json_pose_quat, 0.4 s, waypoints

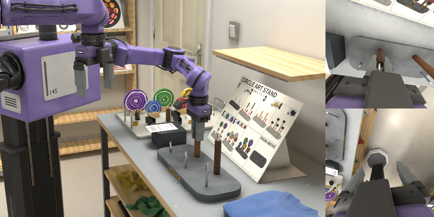R 404 -130 359, 0 0 -100, 0 -100 0, 94. L 490 279 108, 0 0 -100, 85 -52 0, 21. Base. Camera 1250 -943 665, -57 76 -30, 80 60 0
{"right": {"position": [0.404, -0.130, 0.359], "rotation": [0.000, -1.000, 0.000, 0.000], "gripper": 0.094}, "left": {"position": [0.490, 0.279, 0.108], "rotation": [0.001, -0.873, -0.488, -0.002], "gripper": 0.021}, "base": [0.000, 0.000, 0.000]}

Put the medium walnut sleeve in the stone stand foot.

{"right": {"position": [0.404, -0.129, 0.359]}, "left": {"position": [0.489, 0.278, 0.107], "rotation": [0.000, -0.873, -0.488, -0.001], "gripper": 0.036}}
